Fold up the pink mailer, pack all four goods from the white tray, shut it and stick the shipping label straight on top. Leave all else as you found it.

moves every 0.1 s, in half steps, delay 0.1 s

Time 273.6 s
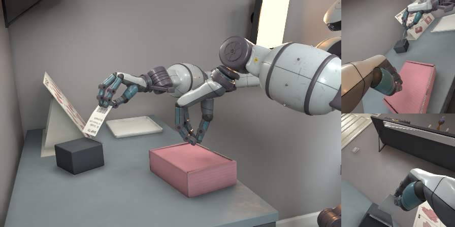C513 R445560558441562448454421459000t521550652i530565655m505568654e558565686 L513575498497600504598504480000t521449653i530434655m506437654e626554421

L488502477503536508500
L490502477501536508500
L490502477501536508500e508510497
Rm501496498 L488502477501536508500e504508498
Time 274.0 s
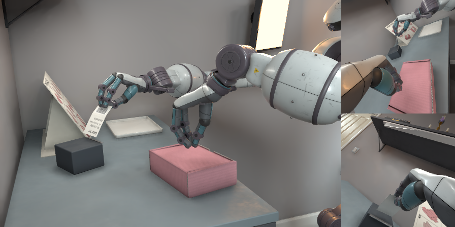C513 R445561558441562448454421459000t521550652i530565655m505568654e558565686 L510576493492599507588510455000t521449653i530434655m506437654e630557419

L488502477503536506500e498508502
L490504481501532506500t500496499
L493500489502520504500
hold
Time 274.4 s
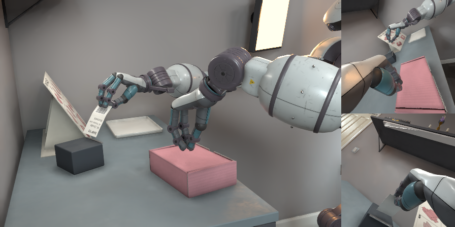C513 R445561557441562448454421459000t521550652i530565655m506568654e558565686 L508576488489599510574515435000t521449653i530434655m506437654e630559419

L500500500500500500500t500497499
Lt500498499
hold
Lt500497499
L500500498
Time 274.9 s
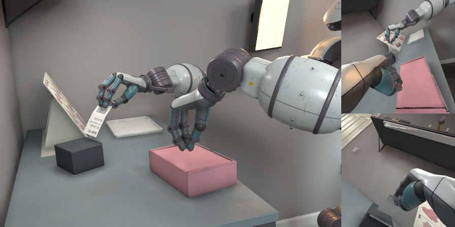C513 R445561557441562448454421459000t521550652i530565655m506568654e558565686 L508576488489599511574516434000t521449653i530434655m506437654e630560419

L502500498
hold
hold
R504500496
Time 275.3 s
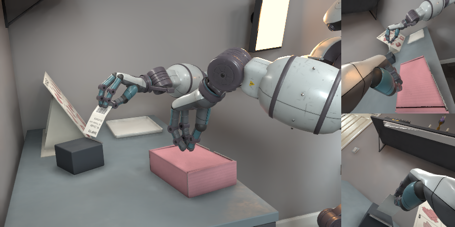C513 R445561557441562448454421459000t521550652i530565655m506568654e558565686 L508576488489599511574516434000t521449653i530434655m506437654e630560419

R526502481498502500500 L500500498
R550504463496506502500t502508498
R567508453496508504500 L500500498
R574506449495508506500e508574479
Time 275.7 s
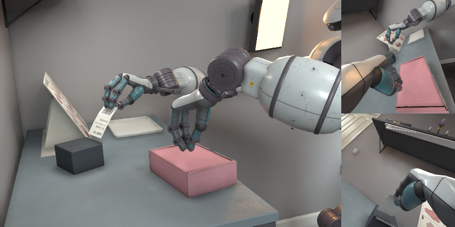C513 R452561552439560449453420462000t521550653i530565655m506567654e558571685 L508576488489599511574516434000t521449653i530434655m506437654e630560419

R578506446495510506500
R582506444496510504500
R582508442496508504500
R580506442496508504500e502556456 Lt501496499i500503499
